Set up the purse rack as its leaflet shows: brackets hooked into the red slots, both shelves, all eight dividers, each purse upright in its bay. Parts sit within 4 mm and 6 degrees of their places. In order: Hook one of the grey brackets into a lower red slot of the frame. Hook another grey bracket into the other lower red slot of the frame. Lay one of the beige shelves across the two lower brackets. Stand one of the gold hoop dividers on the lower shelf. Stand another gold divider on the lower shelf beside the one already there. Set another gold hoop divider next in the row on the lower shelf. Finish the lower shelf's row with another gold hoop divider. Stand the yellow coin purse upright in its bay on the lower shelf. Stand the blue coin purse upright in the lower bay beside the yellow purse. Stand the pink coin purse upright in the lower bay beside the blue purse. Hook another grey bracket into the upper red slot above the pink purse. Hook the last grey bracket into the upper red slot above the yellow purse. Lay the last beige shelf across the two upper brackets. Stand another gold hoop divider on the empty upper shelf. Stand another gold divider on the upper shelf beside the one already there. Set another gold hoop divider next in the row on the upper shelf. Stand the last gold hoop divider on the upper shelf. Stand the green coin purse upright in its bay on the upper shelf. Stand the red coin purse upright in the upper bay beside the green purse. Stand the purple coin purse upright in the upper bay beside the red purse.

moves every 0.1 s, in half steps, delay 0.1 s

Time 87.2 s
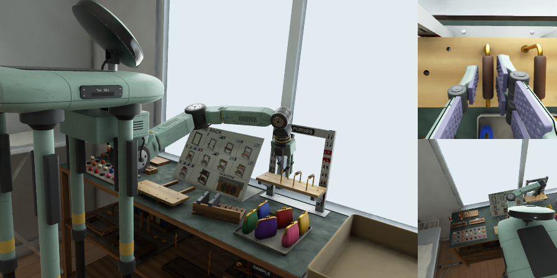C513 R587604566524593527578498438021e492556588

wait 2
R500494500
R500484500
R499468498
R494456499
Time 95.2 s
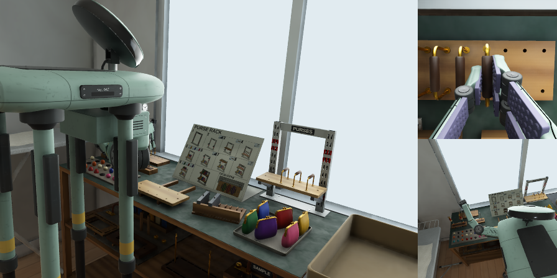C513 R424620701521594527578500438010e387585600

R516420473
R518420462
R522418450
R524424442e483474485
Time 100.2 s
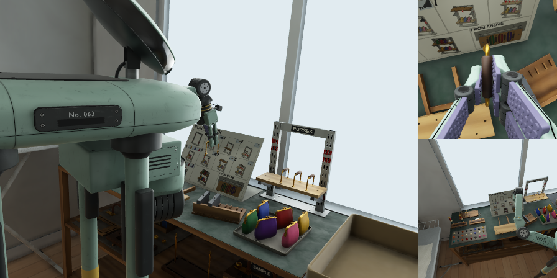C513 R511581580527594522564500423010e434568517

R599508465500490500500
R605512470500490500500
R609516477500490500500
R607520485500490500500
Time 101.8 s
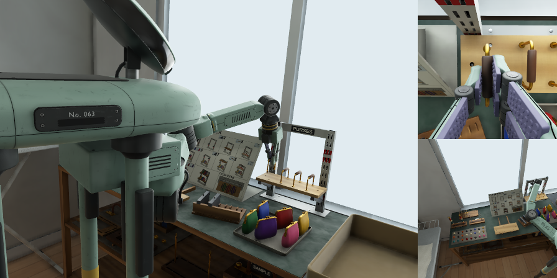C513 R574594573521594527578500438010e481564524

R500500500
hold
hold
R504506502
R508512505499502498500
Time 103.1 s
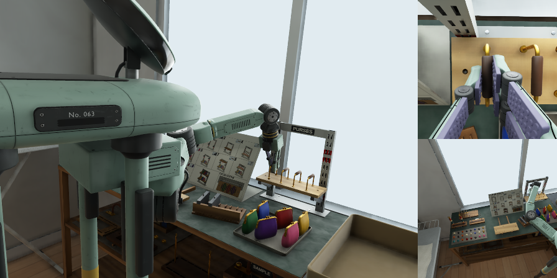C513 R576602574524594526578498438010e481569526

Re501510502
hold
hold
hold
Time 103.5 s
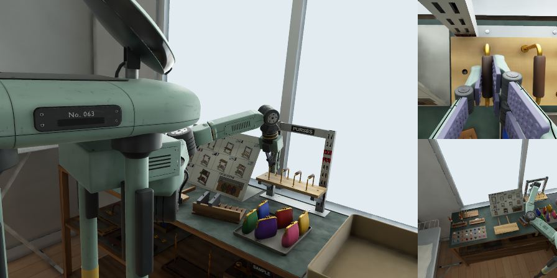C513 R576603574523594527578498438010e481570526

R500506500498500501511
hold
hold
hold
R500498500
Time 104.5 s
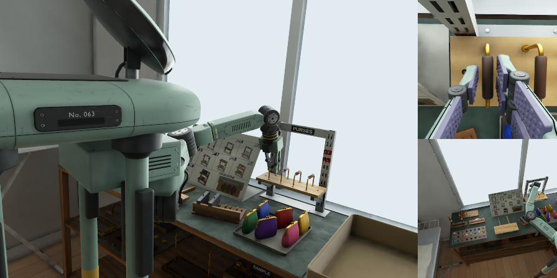C513 R576604574523594526578498438021e481571526

R499472498
R497458492
R496446479
R497442462500498500508
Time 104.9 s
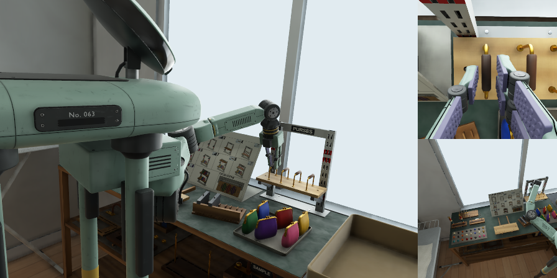C513 R576597573523594526578498438021e482568525

R501456440500496500500
R509472418499494503500
R516496406498494504500
R521516400497494502500
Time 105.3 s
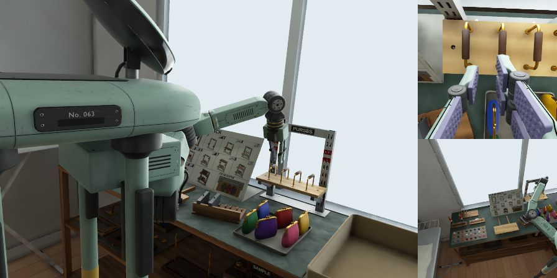C513 R577588559521594527580499440021e480562524

R525530398497494502500
R526536400498492504500
R526542404498492504500
R529548405497492502500e535516499
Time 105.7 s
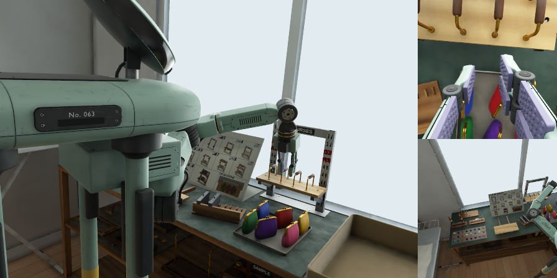C513 R582595537518595527584499445029e483561523

R531550408497492502500e544522498
R532552410497494502500e549518495
R529548424497494502500
R527544435498494501500
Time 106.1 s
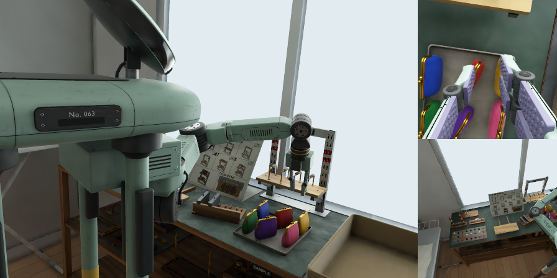C513 R589606518515595526586500450029e492565523

R521530458
R513518475
R503508491498500501500
R501502497
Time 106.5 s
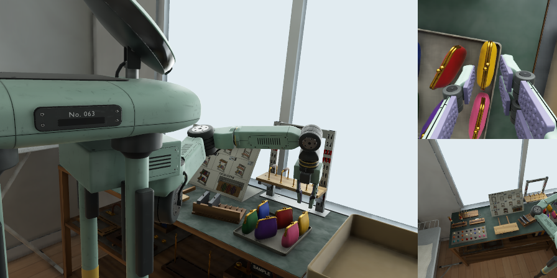C513 R593611510514595526587500452029e499566521

hold
hold
R499508503499502498500
R499518503499506498500
R499530506500508500500
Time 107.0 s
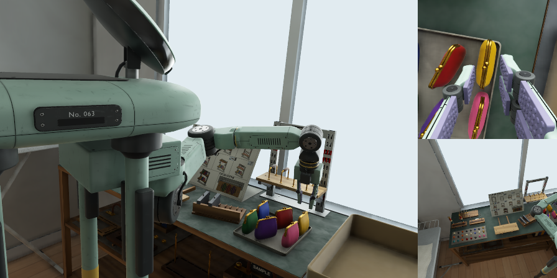C513 R593612510514596525587500451029e499567521

R499540506500508500500
R499542503500506500500
R498538501
R500526500
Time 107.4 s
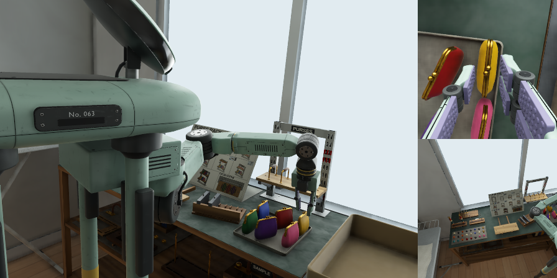C513 R593620511516596525585500447029e497571523

R500518500
hold
hold
R500500500500500500478
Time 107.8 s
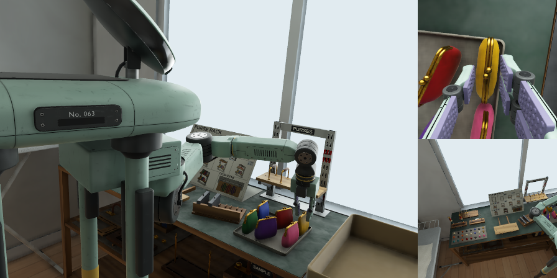C513 R593624511516596525584500446029e497573523

R500500500
hold
hold
hold
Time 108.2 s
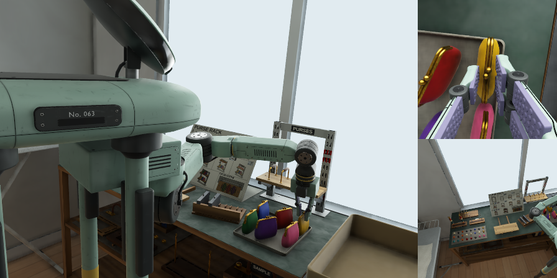C513 R593624511516596525584500446015e497573523

hold
hold
R500500500500500500497
hold
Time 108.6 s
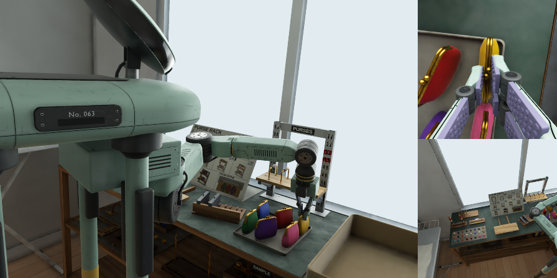C513 R593624511516596525584500446008e497573523

hold
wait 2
R500496500
R500492500
R500480500
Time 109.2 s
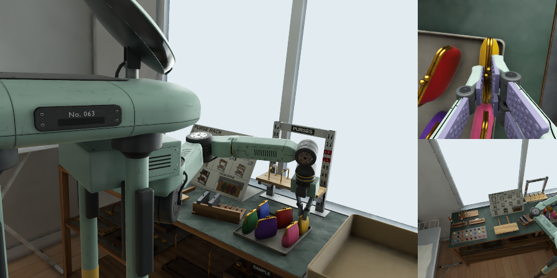C513 R593624511516596525584500446008e497573523

R500468500
R499450503
R500436507
R496420517
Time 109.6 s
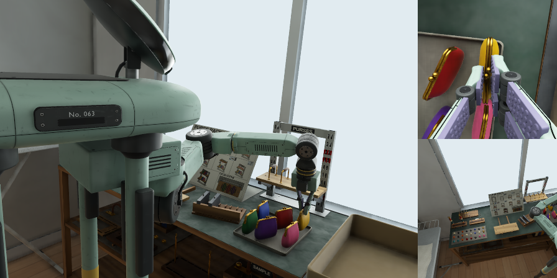C513 R592617511516596524584500446008e497569523

R491414527
R486412540
R478414550501502502500
R471418559e479472497
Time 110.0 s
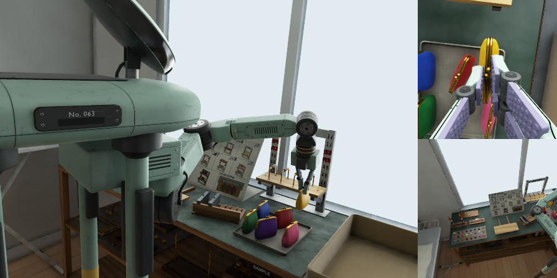C513 R591599516516596524584500446008e495561521

R469424566503500501500
R466434572504500502500
R465438578
R466450584501502502500
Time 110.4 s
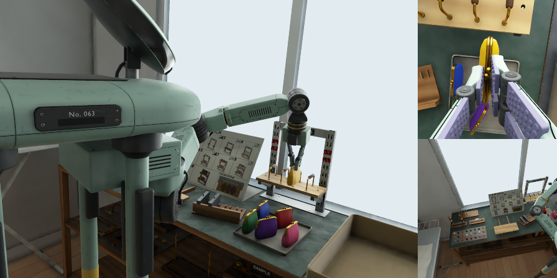C513 R584583530515596526584502445008e490555520

R466462591
R473486591502500503500
R484506589504500502500
R495524577
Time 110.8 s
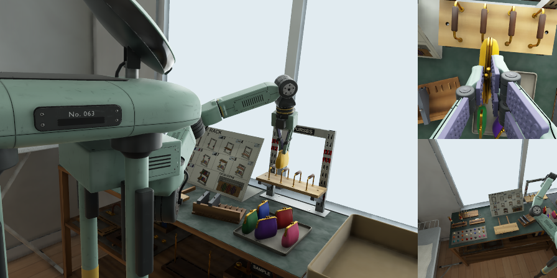C513 R577575549513596525583503445008e487552520

R501534561503500501500
R506532539
R506524520
R504512507
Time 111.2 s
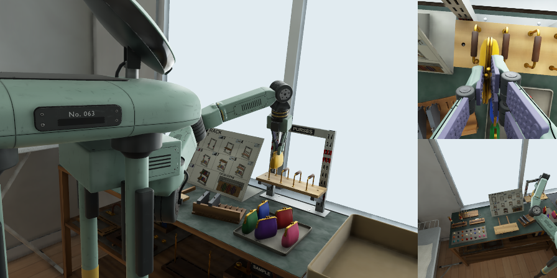C513 R576580562513596527583504445008e488555521

R501504502
hold
hold
R503504505
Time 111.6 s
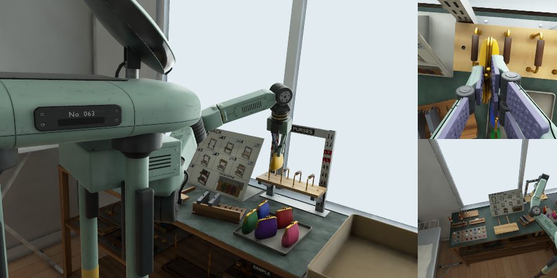C513 R577582563513595527583505445008e488556521

R509512511499502498500
R514524517498502497500
R516534521498502497500
R516540521
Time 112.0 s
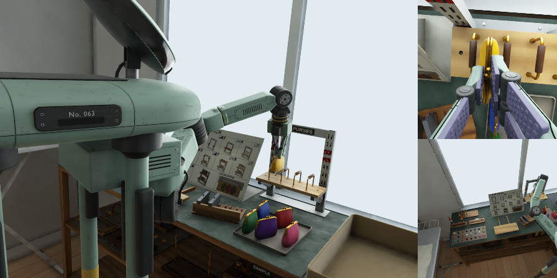C513 R579586566514595526583503444008e490558521

R513542516
R508536509
R505528504
R501518502
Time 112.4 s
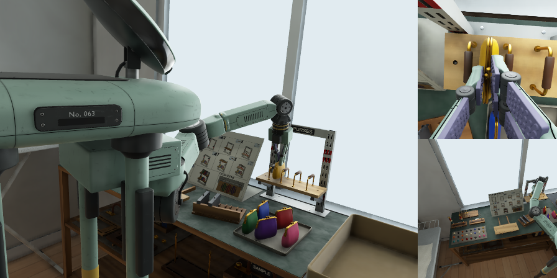C513 R581594569515596526582502443008e491562522

R500510500
R500504500
hold
hold
R500504500500500500511
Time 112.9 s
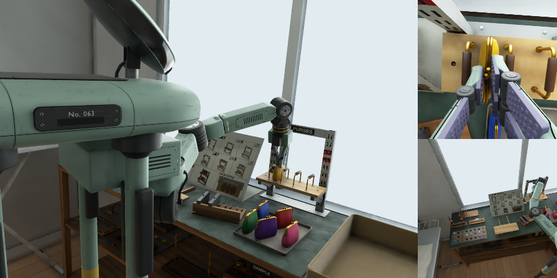C513 R581596569515595526582502443008e491563523

hold
hold
hold
hold
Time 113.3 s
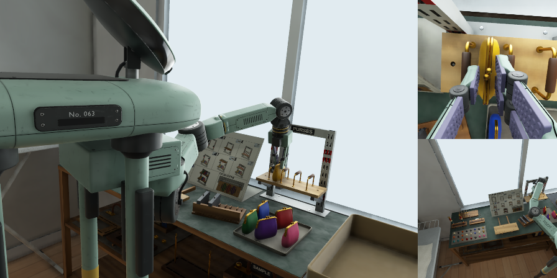C513 R581596569515595526582502443019e491564523

hold
R500494500
R500488500
R498474497
R496462493
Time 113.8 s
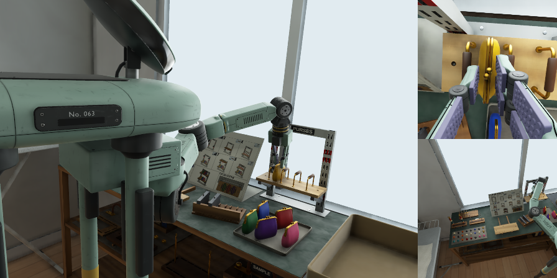C513 R581595569515595526582502443019e491563523

R491454482499498498500
R484454468499498498510
R474468448500498500500e466488503
R468490435498496501500e457500507
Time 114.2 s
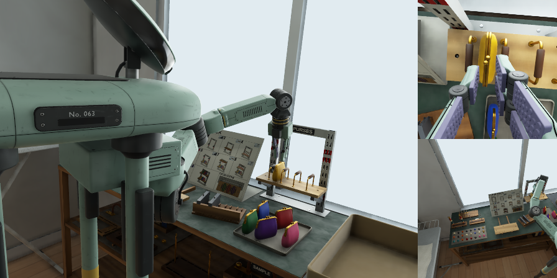C513 R579586565516595526583501444019e489558522

R463518428498496501500e447512510
R460538423497496499500
R458556425497494499500
R460564428497494499500
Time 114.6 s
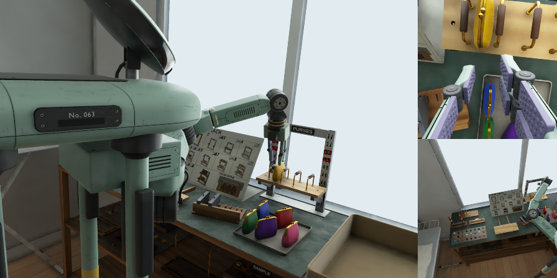C513 R572588550515595526584501446029e478560524

R461570432
R461572437496496500500
R465566446
R473556458498496501500
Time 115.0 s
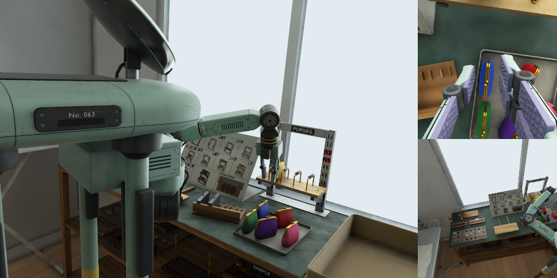C513 R564602535515595526586500449029e467567525

R480540473
R487524484
R495512492
hold
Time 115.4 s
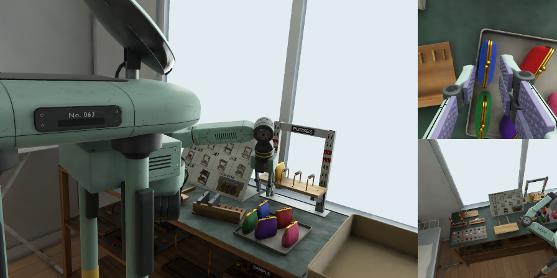C513 R559611529515595526587500451029e462570526

hold
hold
R500508504498502501500
R502518506498504501500
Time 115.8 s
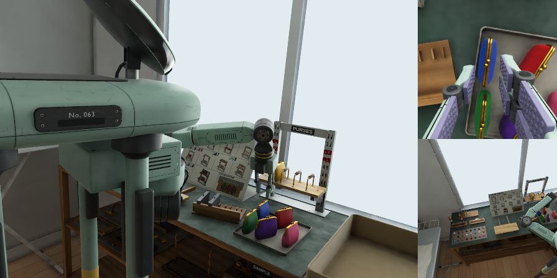C513 R559611528514596526587500451029e462571526

R504530507499506498500
R504540507499506498500
R502542506500504500500
R501538502
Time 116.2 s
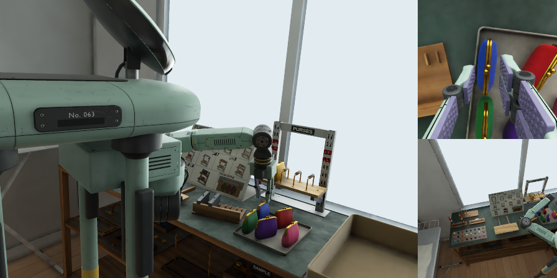C513 R560618530515596524585500447029e462574526

R500528500
R500516500
R500508500
R500502500
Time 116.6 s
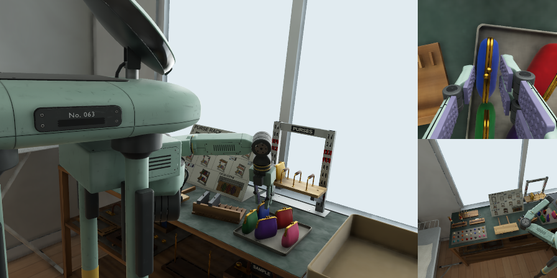C513 R560624530515596524585500447029e461577526

R500500500
R500500500500500500478
R500500500
hold
hold
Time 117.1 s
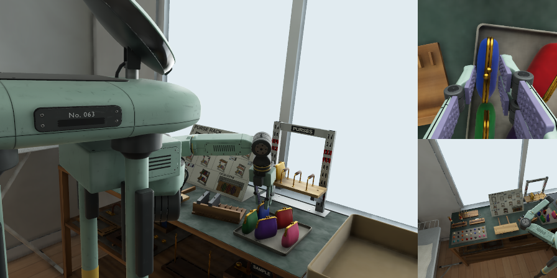C513 R560624530515596524585500447024e461577526

hold
hold
hold
R500500500500500500497
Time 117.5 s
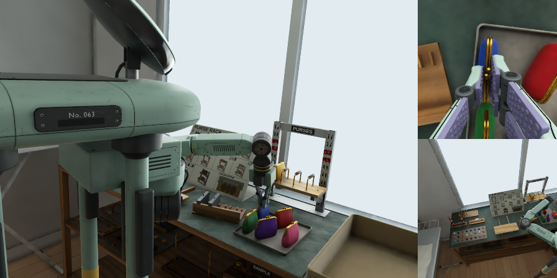C513 R560624530515596524585500447009e461577526

hold
hold
hold
hold
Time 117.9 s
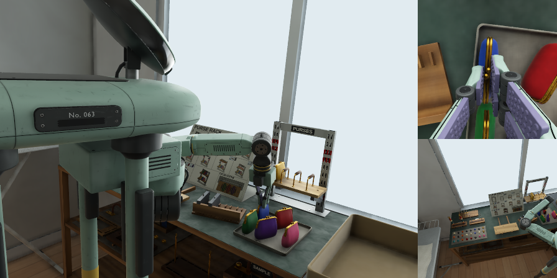C513 R560624530515596524585500447008e461577526

R500496500
R500490500e503504501
R500478500
R501466502
R505446504
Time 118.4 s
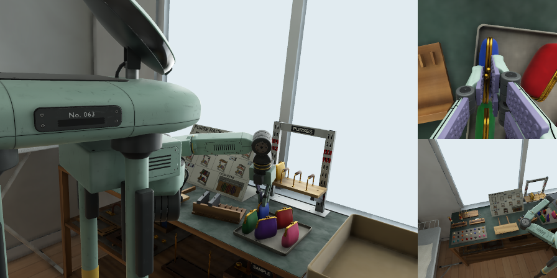C513 R560622530515596524585500447008e462577526

R510432505500502500500
R519416511501502502500
R528408518
R539404523
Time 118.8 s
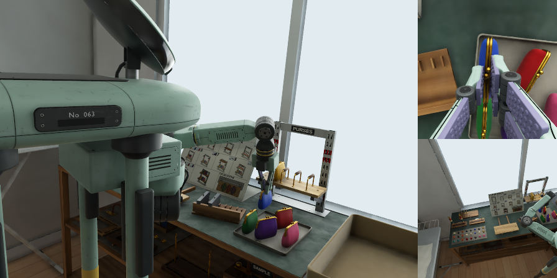C513 R562608532515596524584500446008e465570526

R545408528503502501500
R552408536504502502500
R555418541
R560436549504502502500
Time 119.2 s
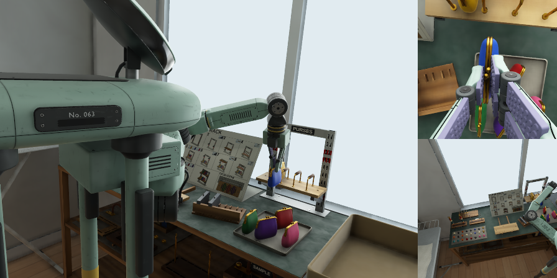C513 R571587538514596525584502445008e477558523

R560462556
R553492556
R544512553503500501500
R531522540
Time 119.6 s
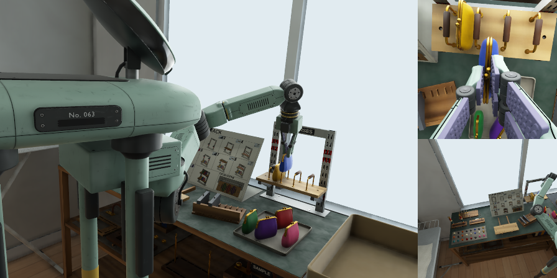C513 R583578549513596526583504445008e493553519

R518522524
R507514510
hold
R498500501502500499500
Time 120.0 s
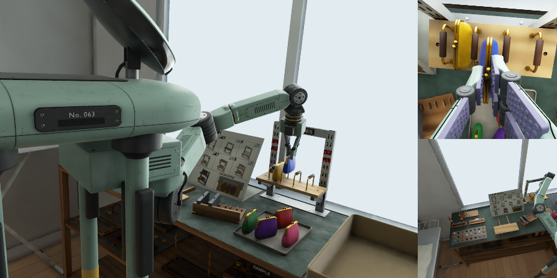C513 R588582555512596526583504445008e498555518

hold
R501500502
R505506504
R508512509502502499500
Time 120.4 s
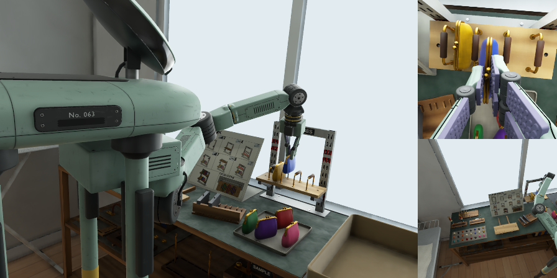C513 R587582555513595527583504445008e497555518

R512524518
R515534524
R516542521
R513542513500502500500
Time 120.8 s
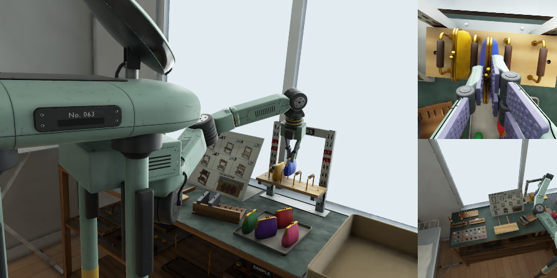C513 R589585558513595527583504444008e499557519

R508536509
R503528505
R501520502
R500512500
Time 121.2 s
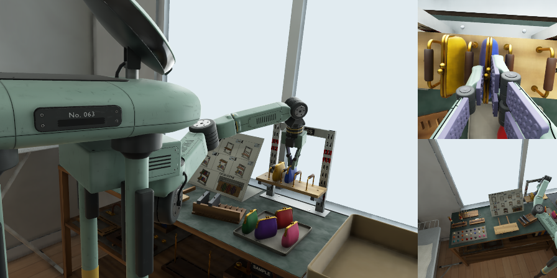C513 R592595561514595527582504443008e500561520

hold
hold
R500504500500500500511
hold
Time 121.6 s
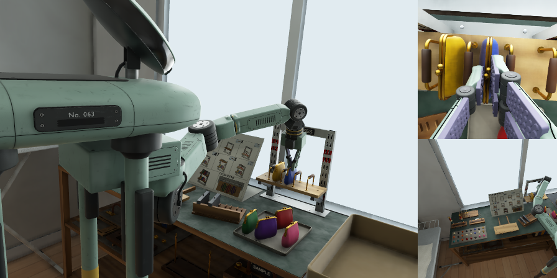C513 R592596561514595527582504443008e500562520

hold
hold
hold
hold
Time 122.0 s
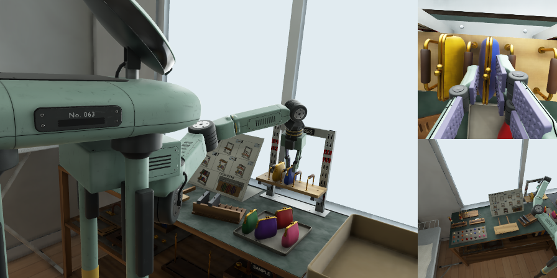C513 R592596561514595527582504443019e500562520

R500494500
R500488500
R501474497
R497462492
R491454479
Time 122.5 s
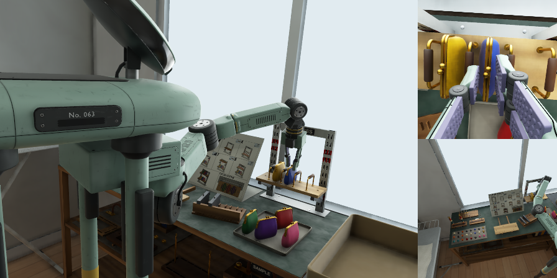C513 R592594561514595527582504443019e500561519

R486452464500500500510e489482498
R485464443499498498500
R482484424
R480506413
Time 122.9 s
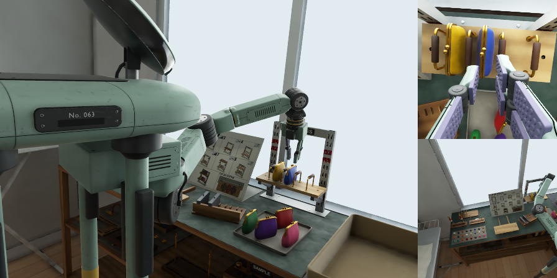C513 R590585555514595527582504443020e497557519

R480522406497500499500
R480536406
R481540408496498500500
R480544406
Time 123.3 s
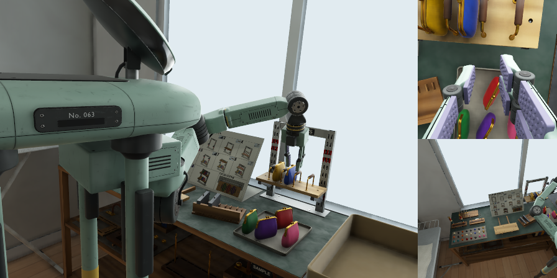C513 R586587536515595527583503444029e490557521

R480546406
R481548408497500499500
R481548408
R480550410496498500500e506520506
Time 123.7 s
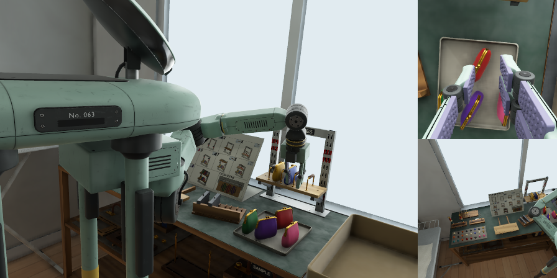C513 R582596516515595527583502445029e488560522

R482550414e515524505
R484546424497500499500
R486536438497500499500
R491526456
